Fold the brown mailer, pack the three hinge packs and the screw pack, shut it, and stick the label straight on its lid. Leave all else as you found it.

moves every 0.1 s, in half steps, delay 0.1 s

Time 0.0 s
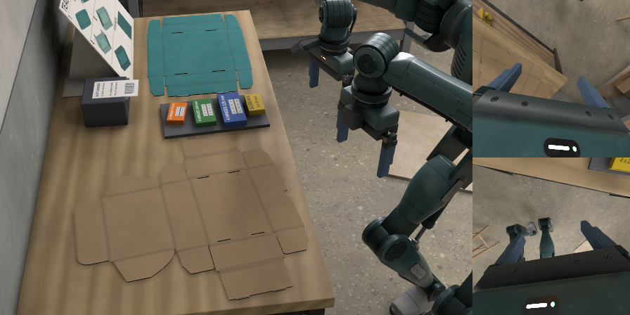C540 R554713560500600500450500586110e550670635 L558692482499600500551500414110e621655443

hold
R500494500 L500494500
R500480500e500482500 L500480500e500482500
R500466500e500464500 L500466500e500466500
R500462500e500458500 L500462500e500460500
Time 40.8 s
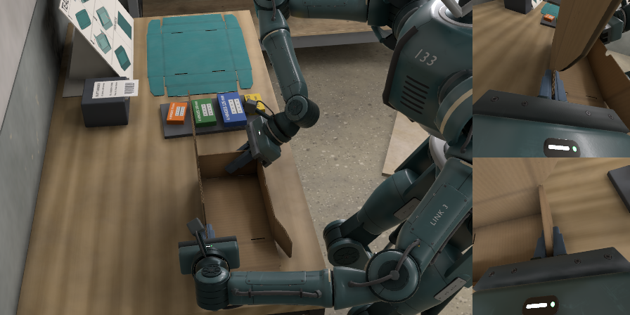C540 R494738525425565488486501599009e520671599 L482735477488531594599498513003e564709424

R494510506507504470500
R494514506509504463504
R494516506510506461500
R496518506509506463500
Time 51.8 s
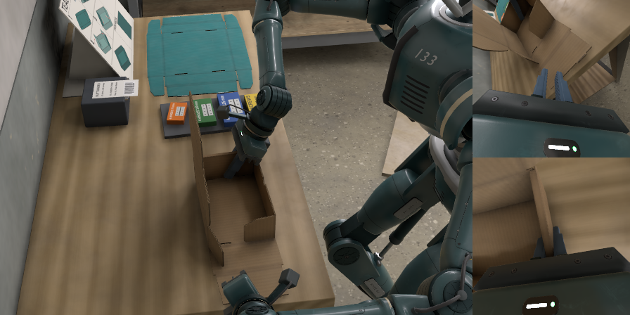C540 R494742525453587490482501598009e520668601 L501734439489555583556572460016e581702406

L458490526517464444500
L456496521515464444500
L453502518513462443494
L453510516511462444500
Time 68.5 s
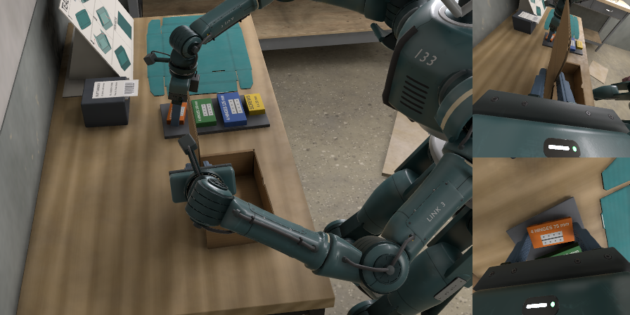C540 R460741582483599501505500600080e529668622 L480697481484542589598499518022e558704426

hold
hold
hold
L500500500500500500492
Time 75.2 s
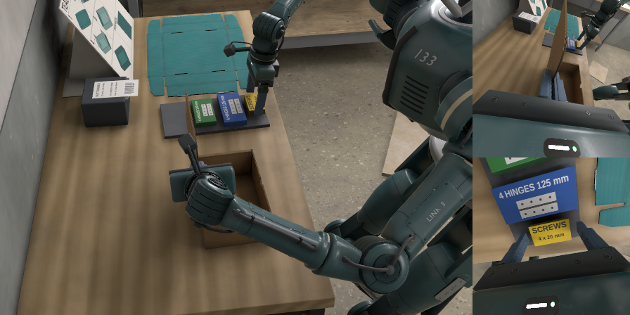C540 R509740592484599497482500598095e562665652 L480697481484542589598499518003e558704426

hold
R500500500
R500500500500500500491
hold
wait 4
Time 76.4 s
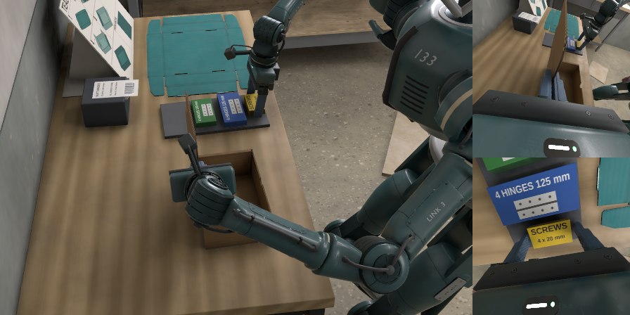C540 R510741592483599497482500598082e562666652 L480697481484542589598499518003e558704426

hold
hold
R500500500500500500490
hold
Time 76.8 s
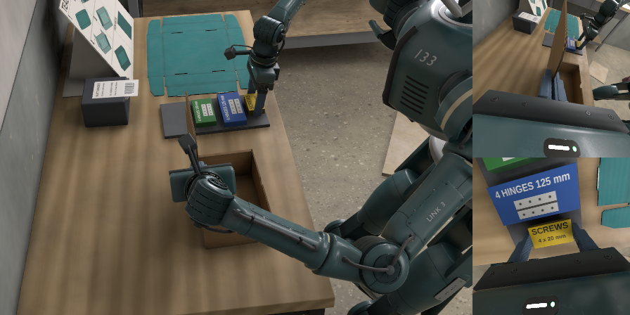C540 R510741592483599497482500598075e562666652 L480697481484542589598499518003e558704426

hold
hold
R500476500
R497452492
R486438463
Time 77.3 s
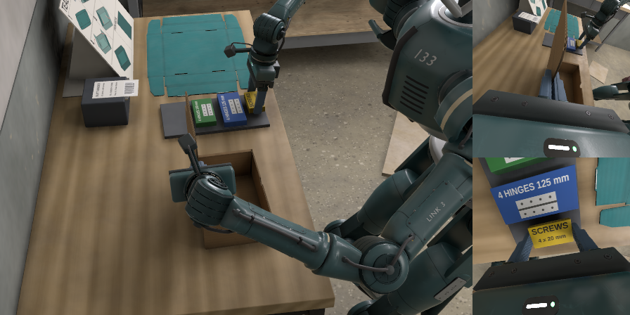C540 R510740592483599497482500598075e562665652 L480697481484542589598499518003e558704426

R474440428
R463448401e409466440
R459458387e400462421
R458464379e405466411
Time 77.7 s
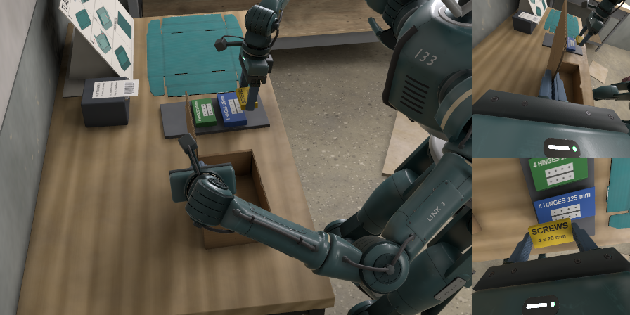C540 R504726576484599497481500598075e551660645 L480697481484542589598499518003e558704426

R462468378e416474405
R476474375e428478402
R494484372499500503500
R506492370
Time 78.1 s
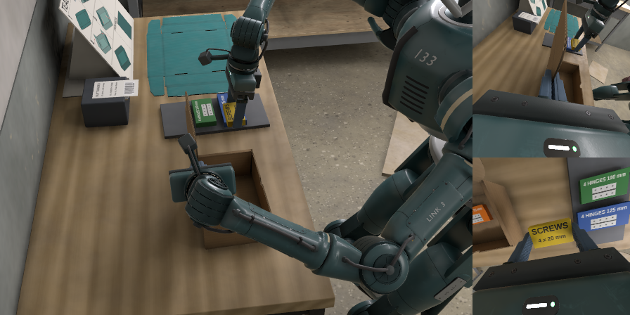C540 R498720549484599497482500598075e532654624 L480697481484542589598499518003e558704426

R512498370
R514498369
R514500371e474500382
R514512377e484504387
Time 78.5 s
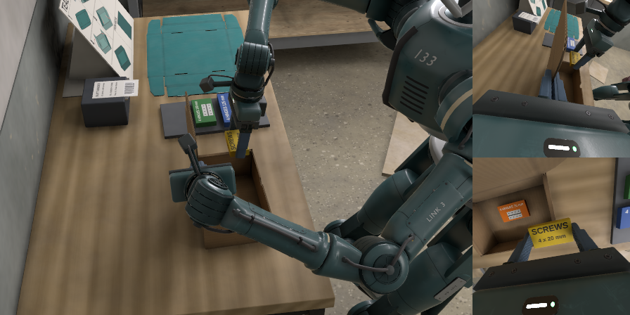C540 R501720521484599497482500598075e521653600 L480697481484542589598499518003e558704426

R513530393e492518398
R508558430e496532430
R504580467
R500582487
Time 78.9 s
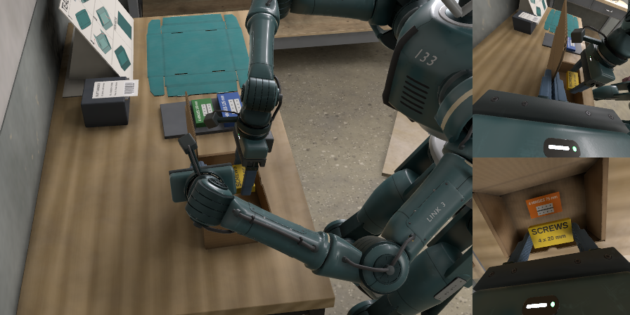C540 R503729501484599497482500598075e519657577 L480697481484542589598499518003e558704426

R500570494
R499548498
R501530502501500502506
R501512502
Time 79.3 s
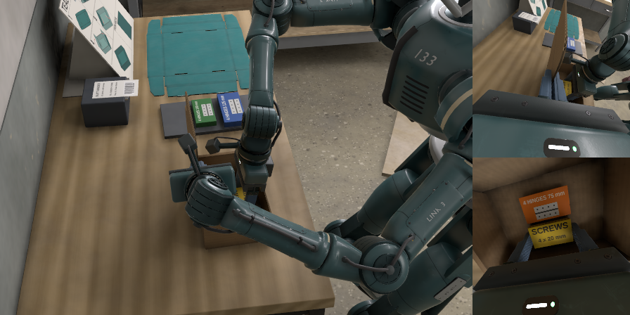C540 R504742500484599497482500598075e519665574 L480697481484542589598499518003e558704426

R500504500500500500510
R500500500500498500506
R500500500500500500504
hold
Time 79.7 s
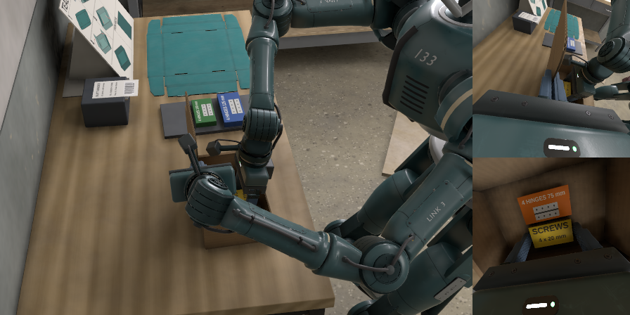C540 R504743500483599497481500598081e519666574 L480697481484542589598499518003e558704426

hold
hold
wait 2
R499474503
R499442509
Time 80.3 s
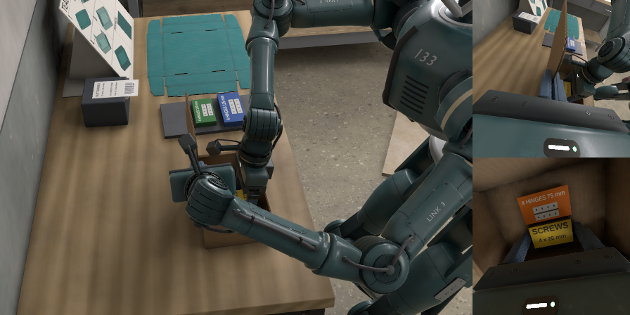C540 R504742500483599497482500598087e519666574 L480697481484542589598499518003e558704426

R495408525
R492392545499500498500
R485422583
R481464616
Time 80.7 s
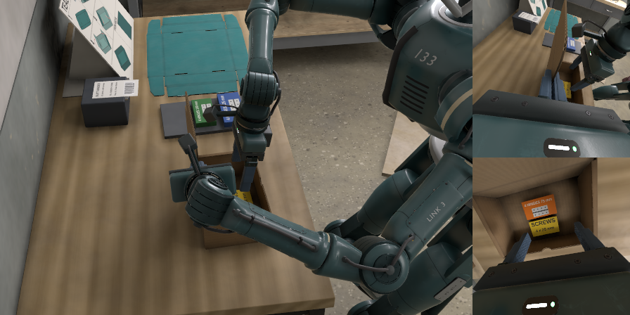C540 R502723507483598496481501598087e519656581 L480697481484542589598499518003e558704426

R477492634
R475500637
R475504635e540498615
R472504633502500499509
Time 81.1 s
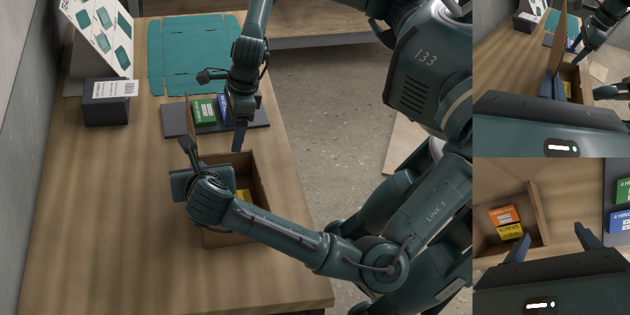C540 R497721536483598496481501598087e523654607 L480697481484542589598499518003e558704426

R461510631
R451518628501500497511
R446522623
R445520619500500500506
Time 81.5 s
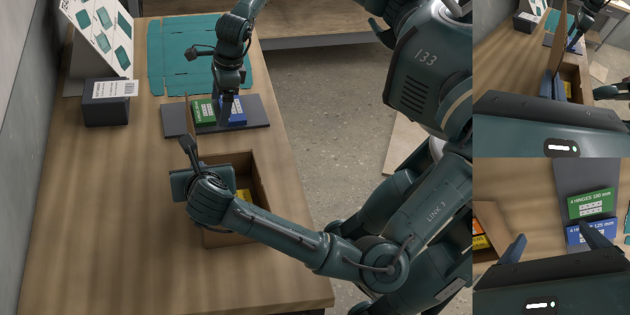C540 R487723563484599496481501598104e533656627 L480697481484542589598499518003e558704426

R452518602
R462514582e520506523
R479508545
R492502515
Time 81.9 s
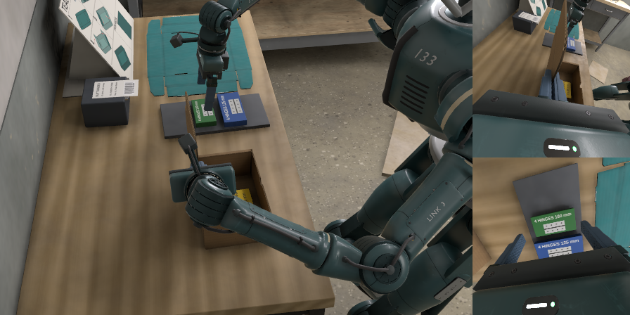C540 R478727583484599496481501598110e540660636 L480697481484542589598499518003e558704426

hold
hold
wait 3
R499498498
hold
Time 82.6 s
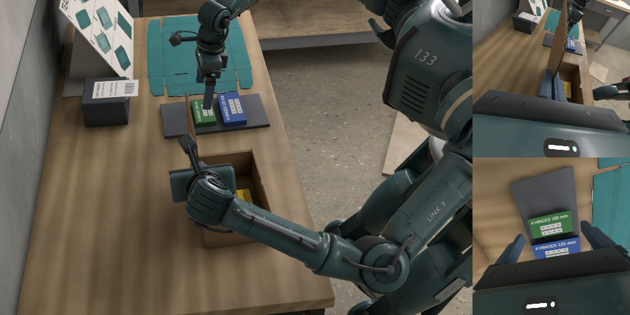C540 R477727584483599496481500598110e541660637 L480697481484542589598499518003e558704426

hold
hold
R499522498
R496542495
R496554495502502499500
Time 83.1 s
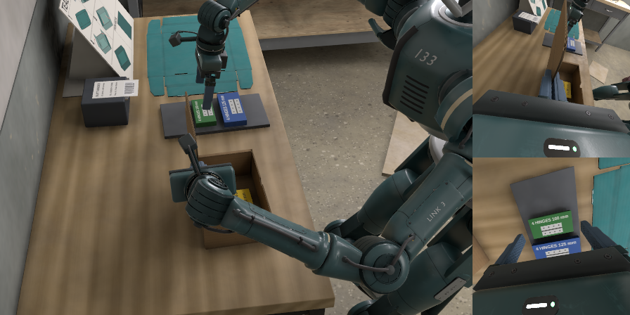C540 R477728583483599496481500598110e540660636 L480697481484542589598499518003e558704426

R497552497
R499544498
R501532502
R501518502
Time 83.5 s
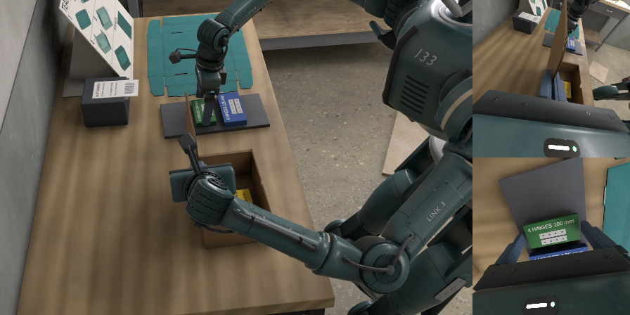C540 R477739582484599497482500598110e538664634 L480697481484542589598499518003e558704426

hold
hold
R500500500500500500492
hold
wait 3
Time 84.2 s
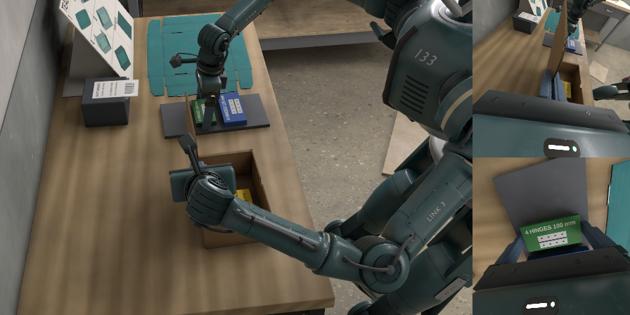C540 R477741582484599497482500598110e538665634 L480697481484542589598499518003e558704426

hold
R500500500500500500490
hold
hold
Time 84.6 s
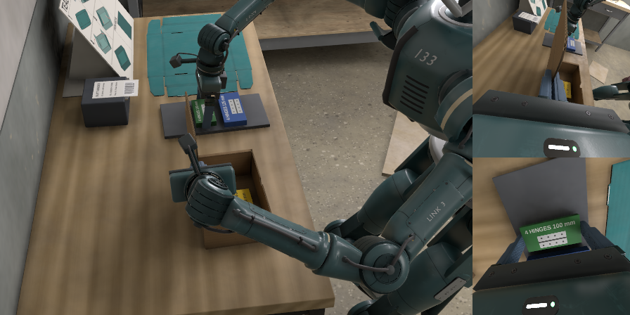C540 R477741582484599497482500598105e538665634 L480697481484542589598499518003e558704426

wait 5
R500476500
R502452493
R511432463
R521430428e484464478
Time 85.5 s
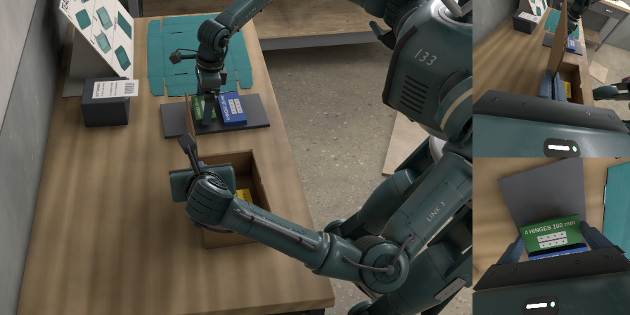C540 R477737582484599497482500598105e538664634 L480697481484542589598499518003e558704426

R530436400498498501500
R536448385
R536460379
R533470376500500500500
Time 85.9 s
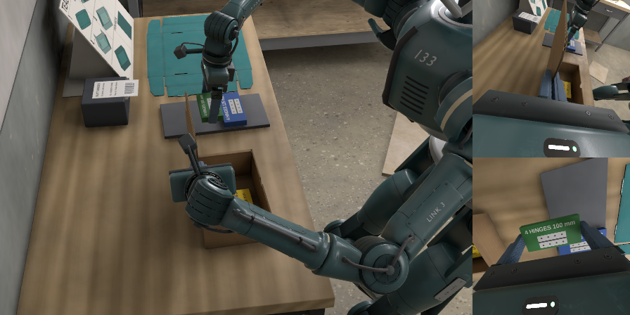C540 R483724563483599497481500598105e533657627 L480697481484542589598499518003e558704426

R530482372e455482407
R526490369e458486398
R525494370e464492392
R525496370e473498391
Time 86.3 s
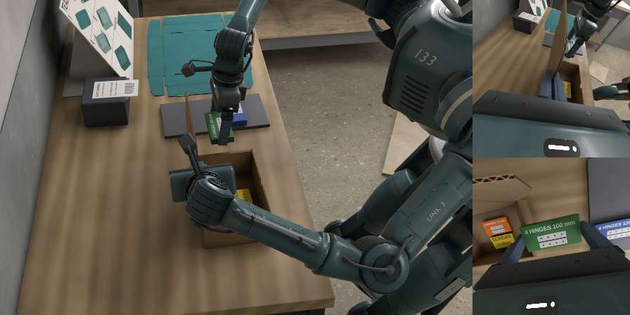C540 R490720536484599497482500598105e524654608 L480697481484542589598499518003e558704426

R525498370e481502384
R525506376e490506385
R519536405499498503500
R512564441
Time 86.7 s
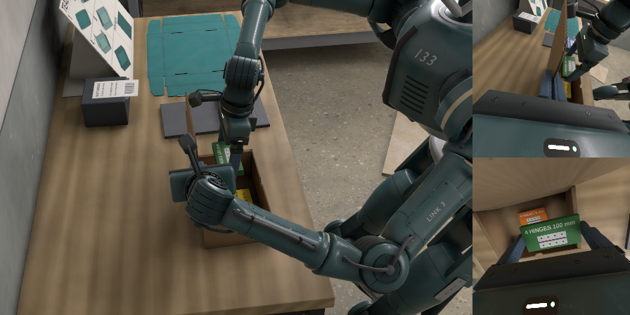C540 R495720511484599497482500598105e519654583 L480697481484542589598499518003e558704426

R505576471
R500568487
R499548496
R500526500500500500507
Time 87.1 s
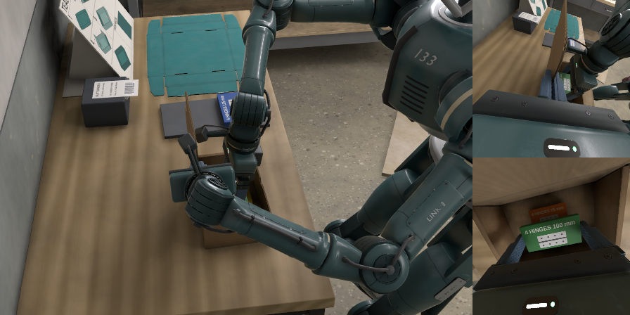C540 R498735499484599496481500598105e519662573 L480697481484542589598499518003e558704426

R501510502
R499504503501500502510
hold
hold
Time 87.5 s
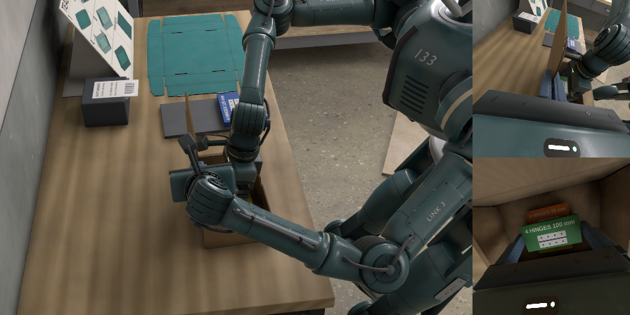C540 R498739499483599496481500598110e519664573 L480697481484542589598499518003e558704426

hold
R501474502
R499442509
R493416536
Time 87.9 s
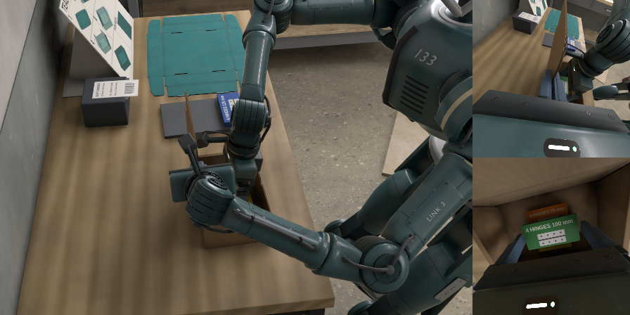C540 R498735499483598496481500598110e519663573 L480697481484542589598499518003e558704426

R488412567499500498500
R483442600
R477478623
R477500634
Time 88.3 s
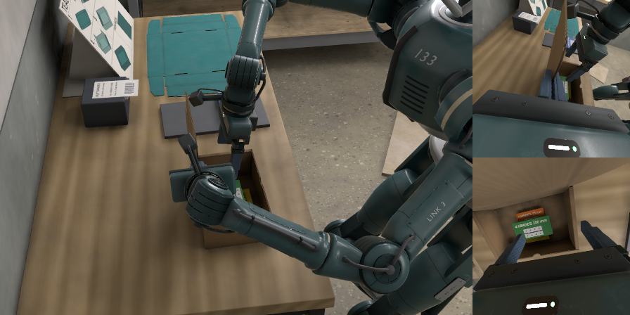C540 R495721516483598496481501598110e519654588 L480697481484542589598500518003e558704426

R477502636501504497497e531494614
R482504632501516497500
R487506626499530496495
R498508604498548494500
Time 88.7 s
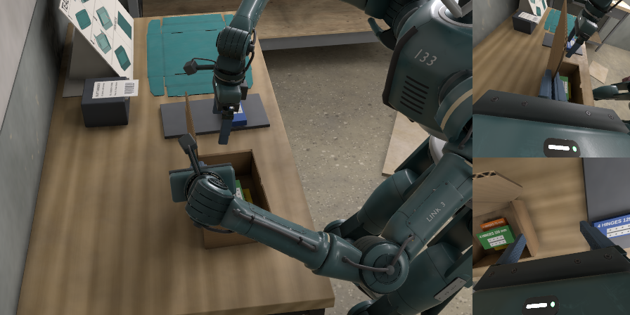C540 R490721545484599497489501599103e526654613 L480697481484542589598499518003e558704426

R507510580497562492494
R511510564497566492500
R511510559496568493495
R511508559496568493500
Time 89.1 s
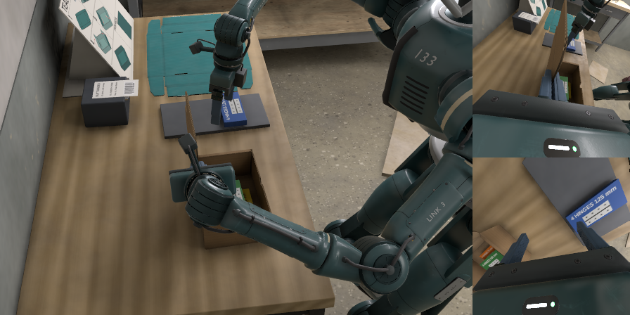C540 R491723562488599501533503594092e532656626 L480697481484542589598499518003e558704426

R513508559496568493494e526502534
R513510559496568493500e528500533
R513510559496568493495
R512510557496568493500
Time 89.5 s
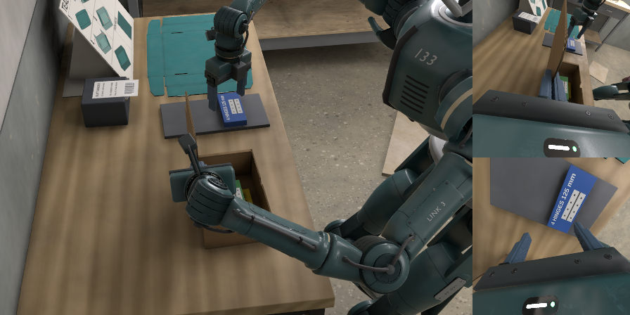C540 R493725575494600502575503566081e538656634 L480697481484542589598499518003e558704426

R512508555497566492496
R510508549498556494500
R507506540499544496500
R505504522499526498500
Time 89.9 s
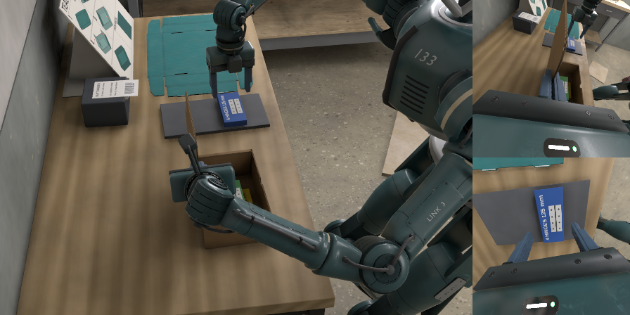C540 R495727586500600500597500526076e545659640 L480697481484542589598499518003e558704426

hold
hold
hold
R497520499500502500500
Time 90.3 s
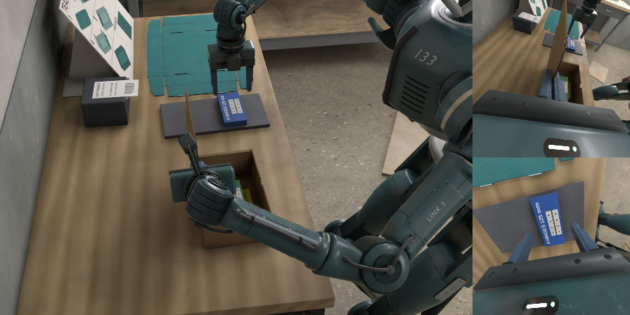C540 R496727587500600500598500519076e547659642 L480697481484542589598499518003e558704426

R497542499
R497554499500504500500
R499552498
R500544500e491506492
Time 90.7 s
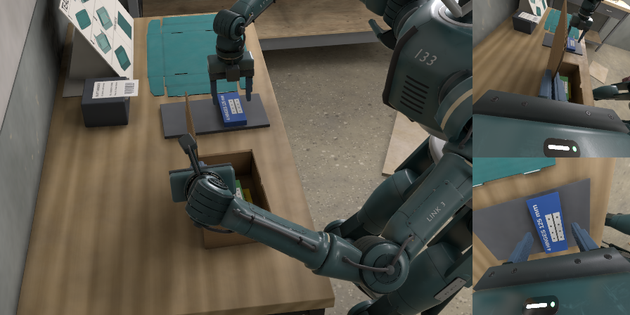C540 R495736587501600500599499516076e545662641 L480697481484542589598499518003e558704426

R500532500e494504496
R500516500
hold
hold
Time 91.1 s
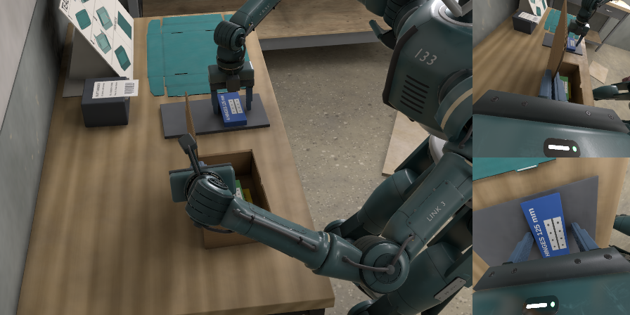C540 R495741587501600500599499516076e544663640 L480697481484542589598499518003e558704426

R500500500500500500493
hold
hold
hold
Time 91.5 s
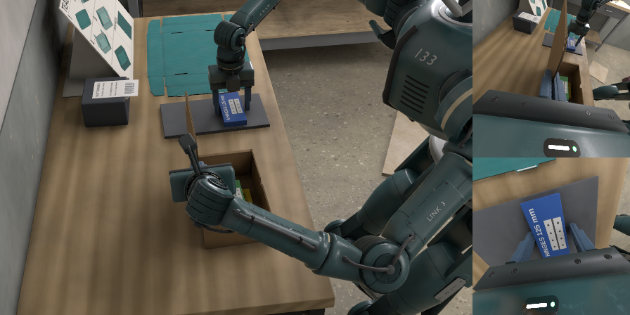C540 R495741587501600500599499516069e544663640 L480697481484542589598499518003e558704426

R500500500500500500487
hold
hold
hold
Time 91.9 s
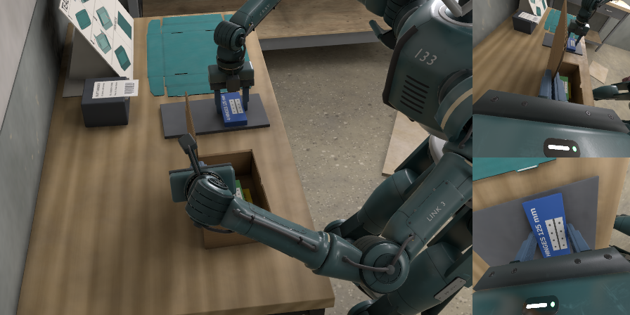C540 R495741587500600500599500516058e544663640 L480697481484542589598499518003e558704426

R500500500500500500490
hold
hold
hold
R500476500
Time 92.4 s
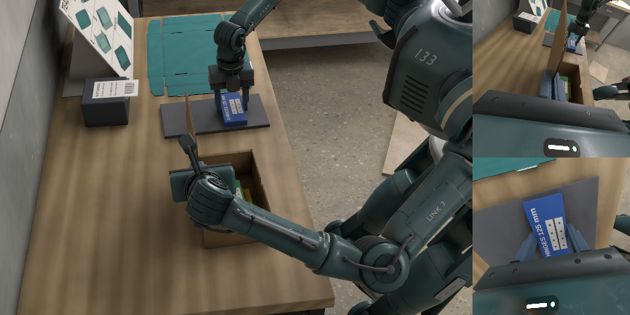C540 R495741587501600500599500516058e544663640 L480697481484542589598499518003e558704426

R497450492
R489432461
R486430427
R481438397500498500500
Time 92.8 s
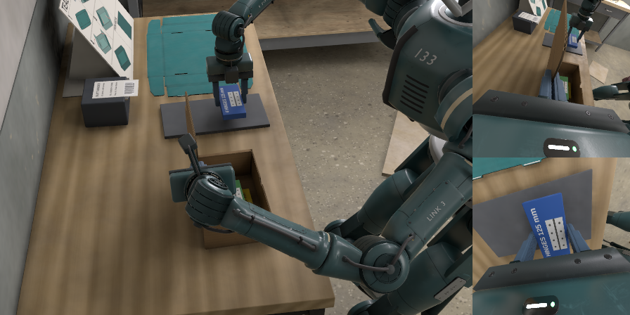C540 R494732582501600500599499516058e543661639 L480697481484542589598499518003e558704426

R476450384e438470419
R480460376e438476409
R486464374499498503500e445480404
R498476372e454486404
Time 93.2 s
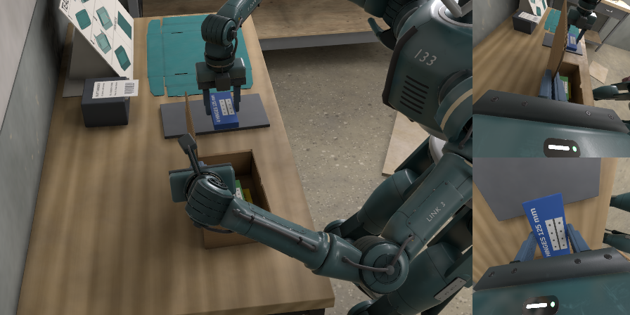C540 R491722557501600500599499517058e531656623 L480697481484542589598499518003e558704426

R509486373e461488401
R517494372
R516494370
R518494370
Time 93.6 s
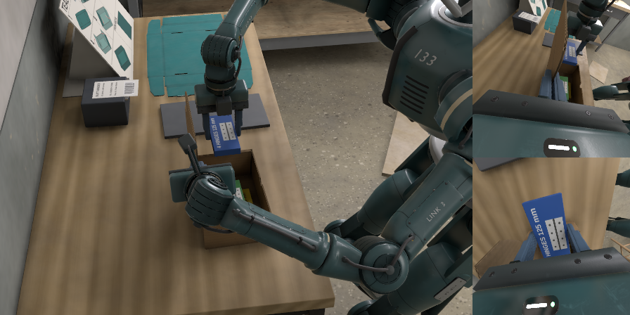C540 R493720529501600500598499518058e522653601 L480697481484542589598499518003e558704426

R518498374
R515518392499498503500
R512542414
R508558449
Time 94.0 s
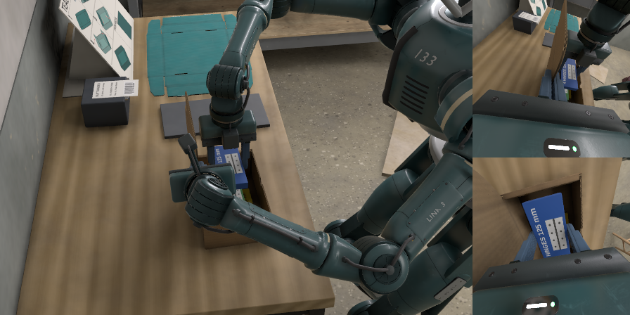C540 R497723504500600500598500519058e519656578 L480697481484542589598499518003e558704426

R503560478500500500500
R498544494
R500526500500500500505
R501510502
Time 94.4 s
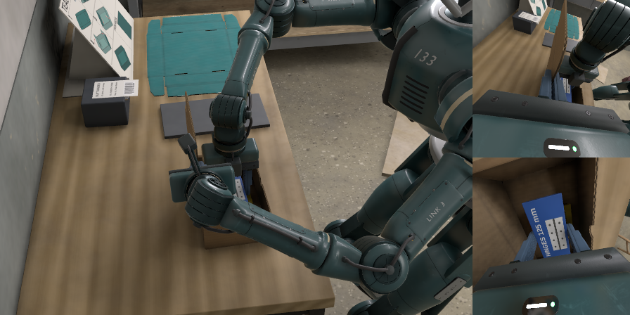C540 R498734499501600500598499518058e519663569 L480697481484542589598499518003e558704426

R501504502500500500510
R498500501500500500506
R500502500500500500503
hold
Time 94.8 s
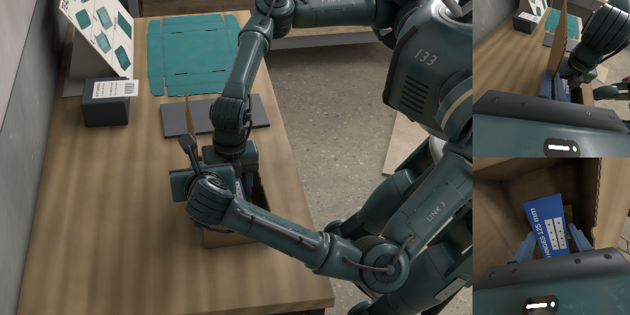C540 R498735499501600500598499518064e519664569 L480697481484542589598499518003e558704426

hold
hold
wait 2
R499476504
R497450511
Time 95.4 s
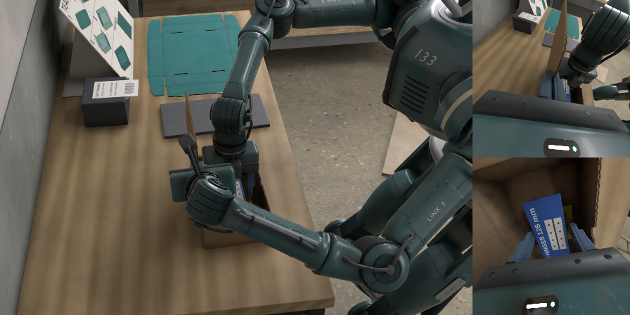C540 R498735499501600500598499518070e519664569 L480697481484542589598499518003e558704426

R492432540
R487432576e500450576
R482456605
R479486621
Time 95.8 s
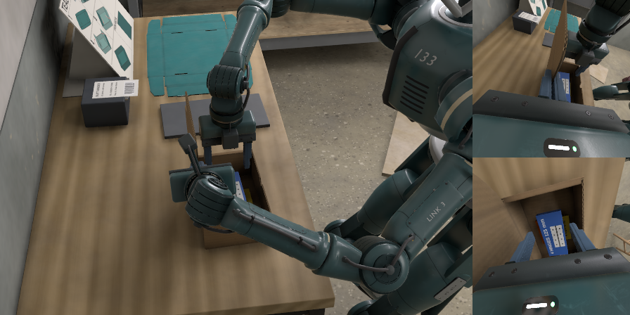C540 R495721511500600500598500519070e519656579 L480697481484542589598499518003e558704426

R477500630501500497500
R479500627499500496493
R475498616488500496500
R469496599475500495484
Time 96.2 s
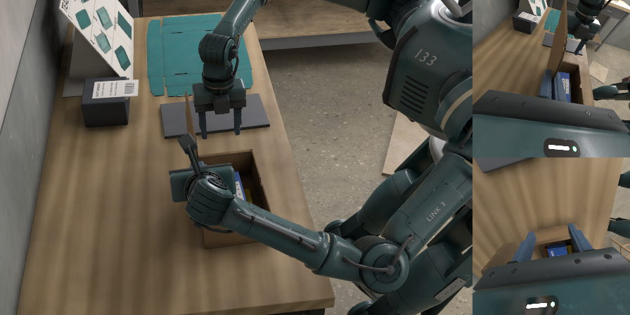C540 R490721537501600498598499519063e522654603 L480697481484542589598499518003e558704426

R468492563460500492500
R469488527448500490481
R470486510444500489500
R470484504444502489482
